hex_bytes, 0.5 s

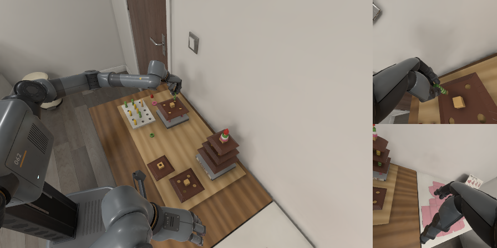R 7 570 103, 0 100 -1, 100 0 -6, 96, tips 17 -13 122, 29 106 123, 6 107 125, -18 107 121. L -29 699 810, 1 100 1, -70 1 -72, 5, tips 17 -35 123, 24 -58 125, 6 -55 124, -13 -42 60. Base. Camera 1664, 4 77 64, 100 -5 0

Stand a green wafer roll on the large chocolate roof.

80E8048038008008000008008008008008008008008008008008008007E97F8829800800800FFF800800800800800800800800800800800800800800800
